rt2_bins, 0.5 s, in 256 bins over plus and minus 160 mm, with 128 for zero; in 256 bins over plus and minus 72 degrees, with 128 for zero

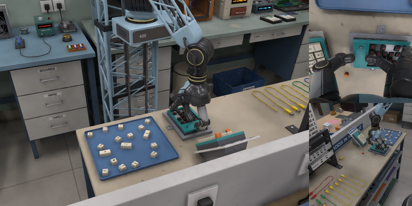R 660 -117 37, 4 -1 -100, -99 14 -4, 26, tips 0 -27 158, 30 120 161, 0 22 160, -30 121 159. Camera 1317 -691 686, -71 44 -55, 52 86 1

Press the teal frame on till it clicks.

0 128 128 119 128 128 128 227 128 130 128 128 128 128 128 127 128 128 128 129
